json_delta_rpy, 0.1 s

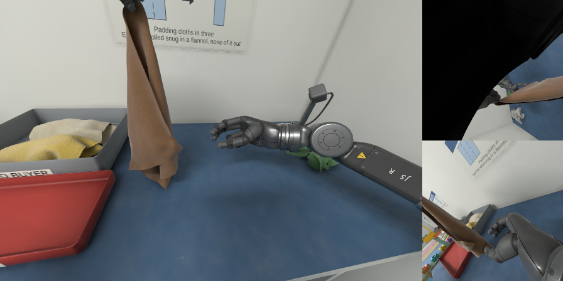R 576 -98 936, -14 95 -28, 99 15 0, 28, tips 15 25 124, 24 68 126, 6 69 126, -10 40 66, -21 39 60. L 569 48 1176, 38 -60 -70, 84 54 0, 0, tips 15 -48 124, 25 -48 125, 6 -51 127, -10 -43 56, -22 -42 51. Base. Head -10 12. Camera 286 -18 1130, 81 -17 -56, -16 -98 6

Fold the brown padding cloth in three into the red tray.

{"left": {"position": {"x": 0.2, "y": 0.4, "z": 0.4}, "rotation": {"roll": -0.2, "pitch": -0.1, "yaw": -0.1}}}
